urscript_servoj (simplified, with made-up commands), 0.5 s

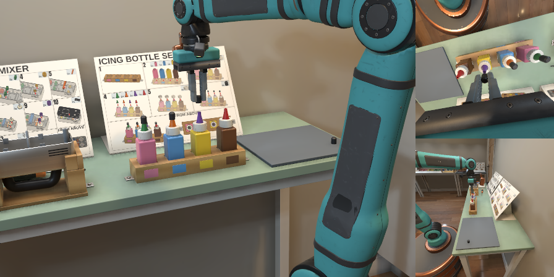R joints 4 -16 111 0 85 19, 490 -27 195, 0 0 -100, 39 92 0, 15. Camera -494 848 506, 70 -64 -31, -68 -73 -4
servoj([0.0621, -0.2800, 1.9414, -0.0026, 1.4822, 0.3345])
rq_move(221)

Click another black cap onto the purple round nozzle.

servoj([0.0632, -0.2800, 1.9607, -0.0012, 1.4613, 0.3338])
rq_move(255)
